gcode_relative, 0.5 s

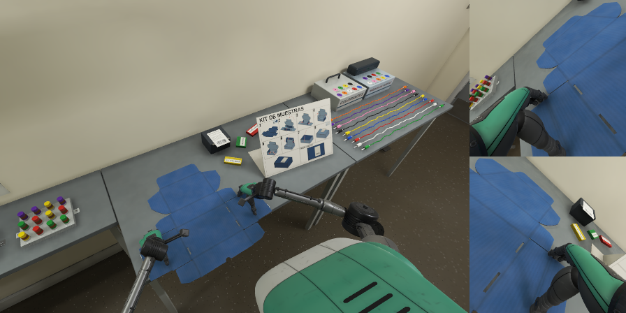R 555 -195 819, -8 -1 -100, 100 0 -8, 96, tips 15 -12 123, 21 105 124, 4 107 125, -13 107 122, -28 104 102. L 555 199 818, -8 0 -100, -100 1 8, 96, tips 15 12 123, 21 -106 124, 4 -108 125, -13 -107 122, -28 -104 102. Base. Camera 99 192 1752, 57 -38 -73, -53 -85 3

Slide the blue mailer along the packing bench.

T1 M100 (index) 1.0 1.4 -0.8
T2 G91 G1 X-0.3 Y-0.1 Z0.7
T2 M100 (index) 0.1 2.9 0.0
T2 M100 (middle) -0.7 1.0 0.6
M100 (base) -16.7 -4.3 -0.2
